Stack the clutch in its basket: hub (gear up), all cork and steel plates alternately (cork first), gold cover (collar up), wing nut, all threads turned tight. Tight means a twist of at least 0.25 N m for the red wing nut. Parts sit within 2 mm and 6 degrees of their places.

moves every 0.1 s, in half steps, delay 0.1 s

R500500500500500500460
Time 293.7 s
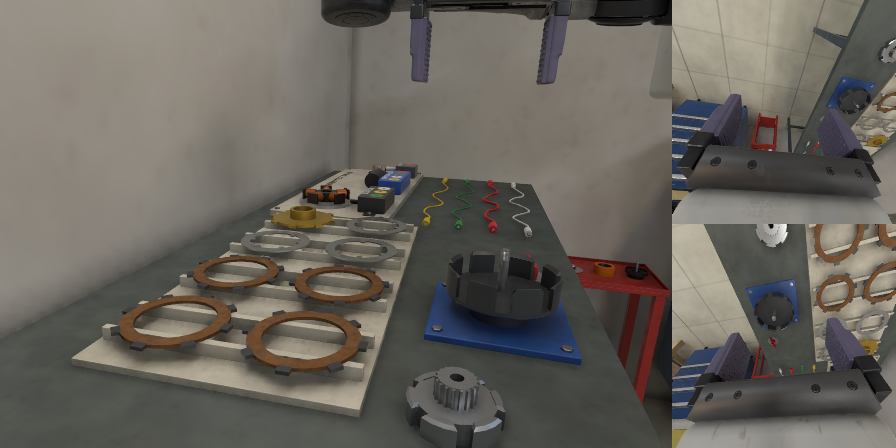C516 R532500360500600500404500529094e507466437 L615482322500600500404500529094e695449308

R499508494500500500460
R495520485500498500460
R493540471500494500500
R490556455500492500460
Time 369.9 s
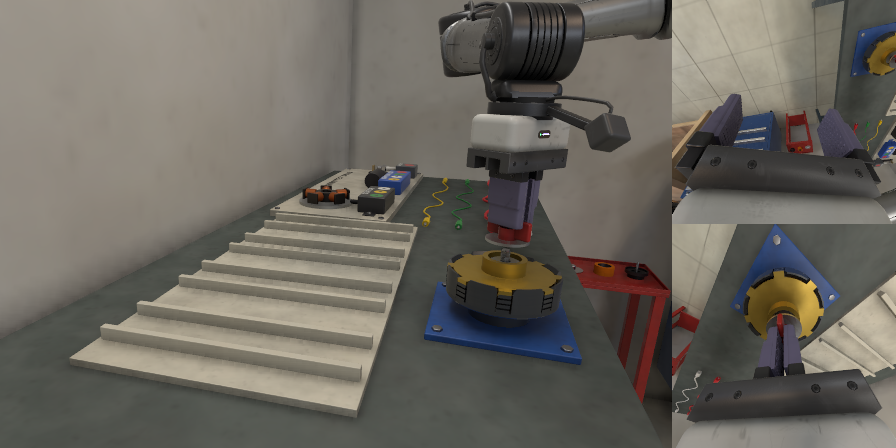C516 R548537376500600499416500446005e556482457 L617482336500600500423500564094e685449292

R500516500
hold
R500504500
hold
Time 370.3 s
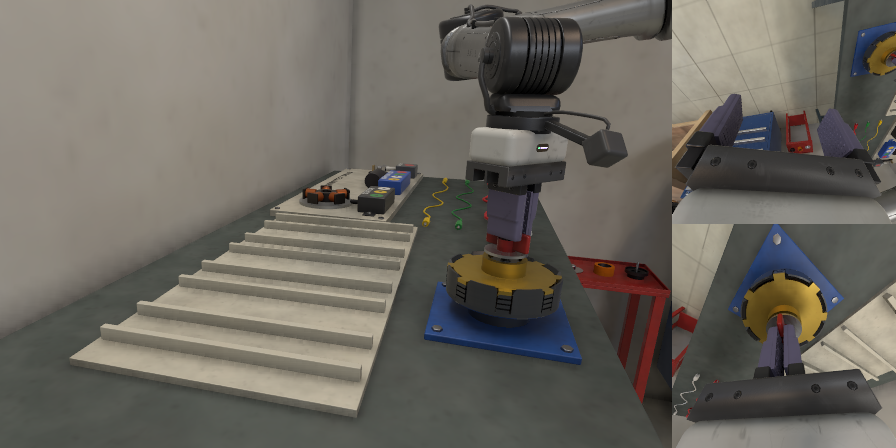C516 R548539376500600499416500446005e556483457 L617482336500600500423500564094e685449292

hold
R500504500500528500500
R500504500500556500500
R500504500500576500500
R500504500500588500500
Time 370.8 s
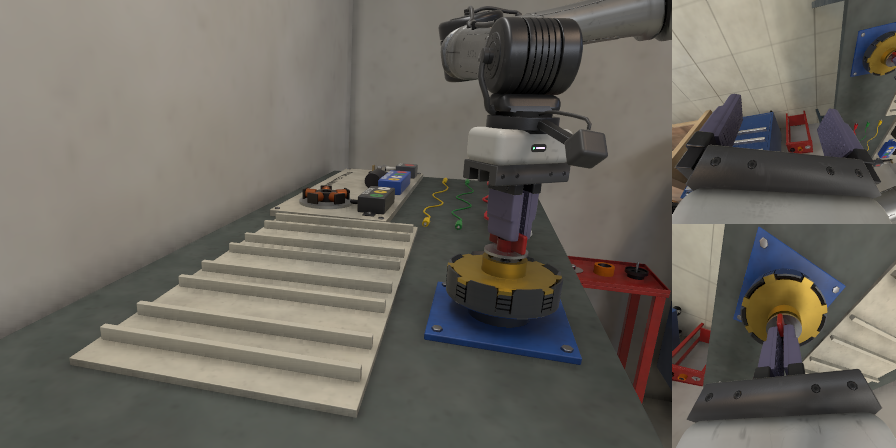C516 R548539376500600499405500470005e556484457 L617482336500600500423500564094e685449292

R500504500500594500500
R500504500500596500500e500502498
R500504500500596500500
R500504500500596500500
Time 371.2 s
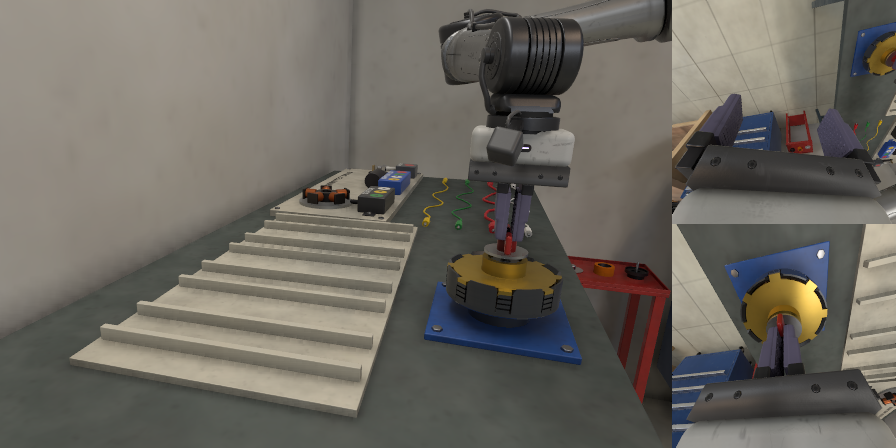C516 R548539376500600500407500538005e556485457 L617482336500600500423500564094e685449292

R500502500500596500500
R500502500500594498500
R500502500500584498500
R500502500500568500540
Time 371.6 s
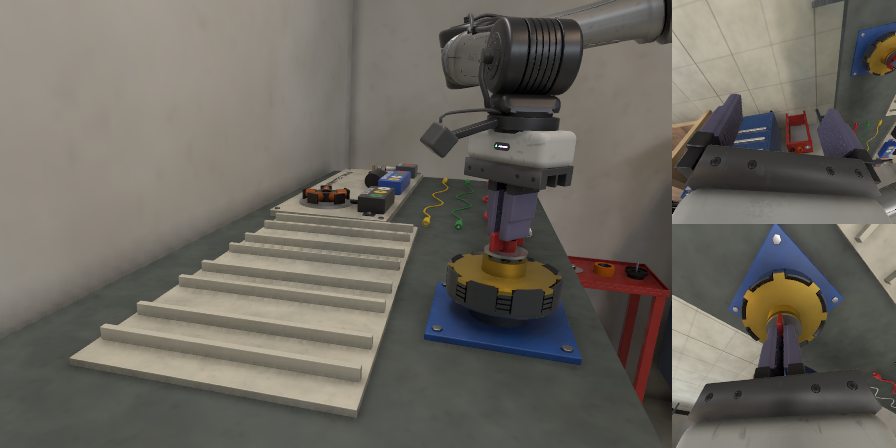C516 R548540376500600500459500591005e557487457 L617482336500600500423500564094e685449292

R500500500500540500540
R500500500500514500540
R500500500500504500540
R500500500500502500540
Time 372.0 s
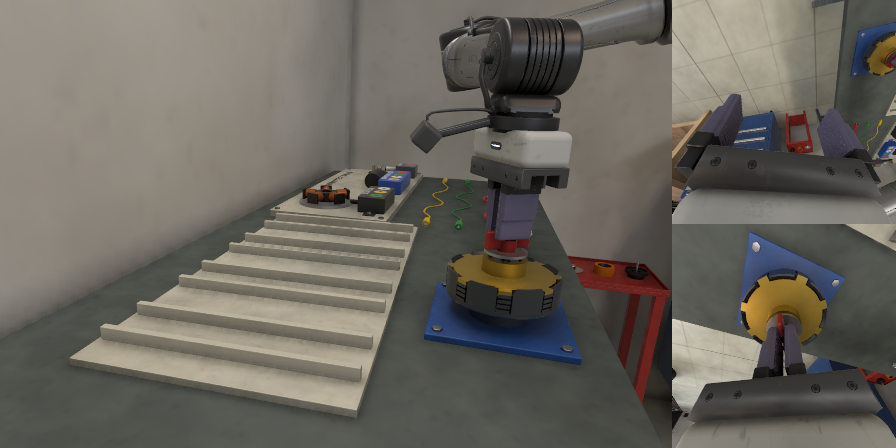C516 R548540376499600500476500597011e557488457 L617482336500600500423500564094e685449292

R500500500500500500540
hold
hold
hold
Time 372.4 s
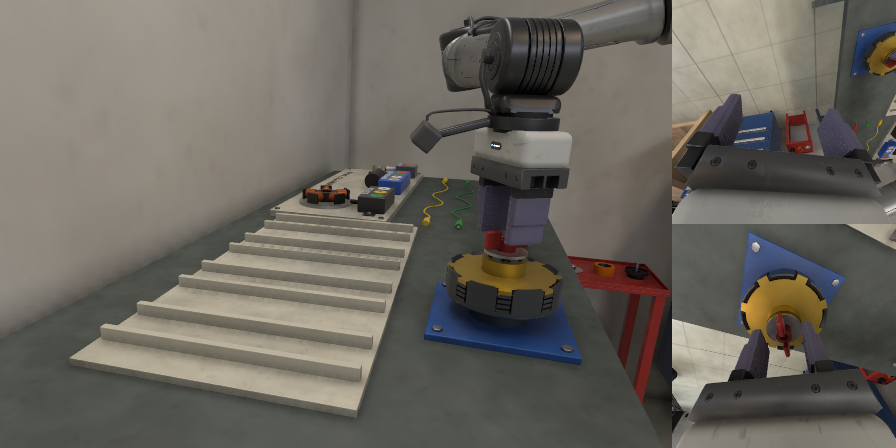C516 R548540376499600500476500597047e557488457 L617482336500600500423500564094e685449292

hold
hold
hold
R471500507500490498500e498490502
R442500515500480498500e497484505
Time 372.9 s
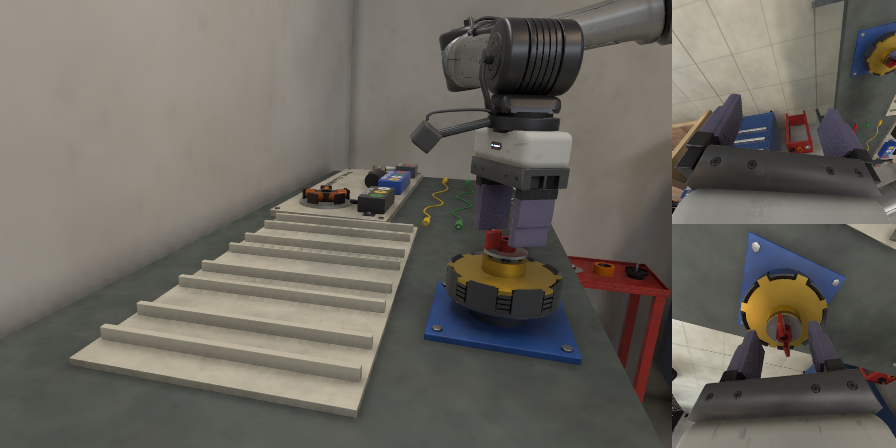C516 R548540376500600500475500597056e557488457 L617482336500600500423500564094e685449292

R438498517500476500500
R457500518500474500500
R478500522500476500500
R496500531500476502500
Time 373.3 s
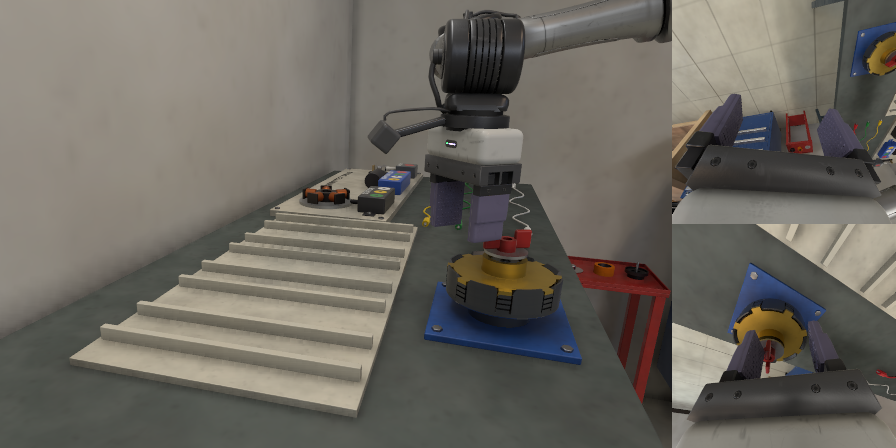C516 R537540380501600500456501590056e557485459 L617482336500600500423500564094e685449292

R513500540500476502500
R530502541500476500500
R543502535502476500500
R549502526502474500500
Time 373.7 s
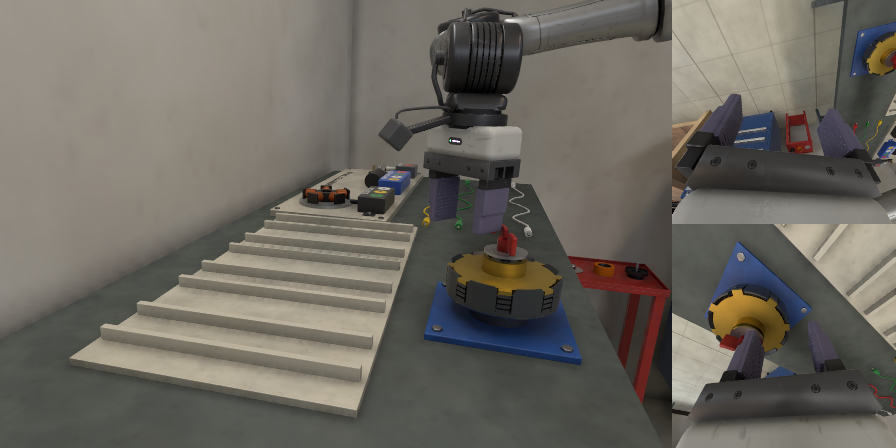C516 R540540387500600499443500582056e558483466 L617482336500600500423500564094e685449292

R546502508500474500500
R535502492500476498500
R522500474500476498500
R509500460500476500500
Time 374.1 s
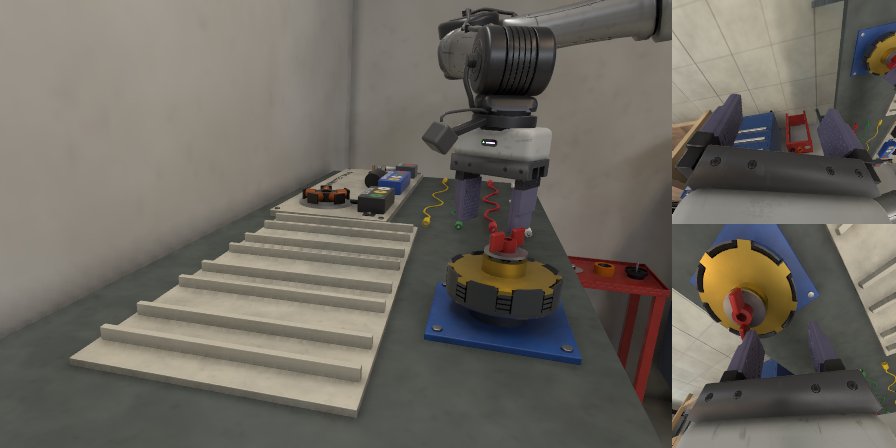C516 R549540387500600500427500568055e558483468 L617482336500600500423500564094e685449292

R492500447500474500500
R479500439500474498500
R465500439500476500500
R456498447500478500500
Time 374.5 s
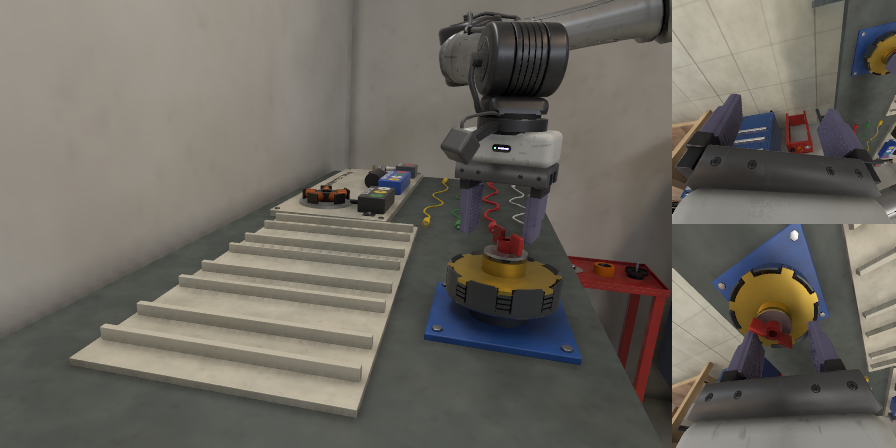C516 R546540377501600500416500555056e557486460 L617482336500600500423500564094e685449292

R455498464498476500500
R458500483498476500500
R466500504500476502500
R473500521500476502500e499488514
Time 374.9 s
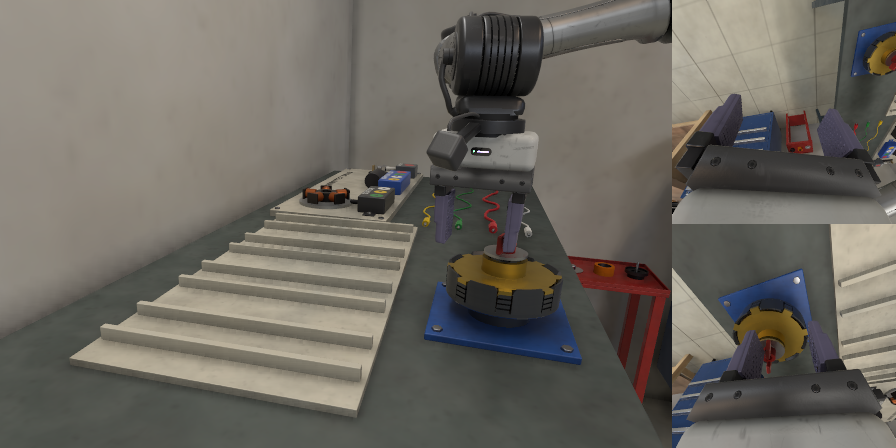C516 R537540371501600500408501539056e556487450 L617482336500600500423500564094e685449292

R482500538500476502500e500484533
R495500552500476500500
R510502555500476500500
R519502551500476500500
